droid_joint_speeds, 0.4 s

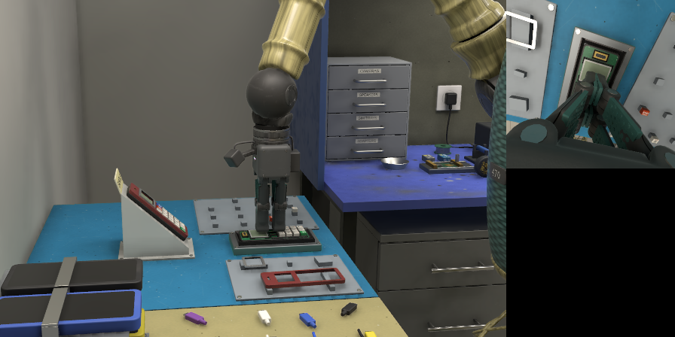R joints 146 4 24 122 -33 -32 45, 592 -53 41, 0 0 -100, 3 -100 0, 0. Torso joints 525. Camera 754 1124 440, -11 -96 -25, -99 11 0

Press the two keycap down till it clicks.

[-0.05, -0.03, -0.03, 0.00, -0.01, 0.06, 0.01, 1.00, -0.001]
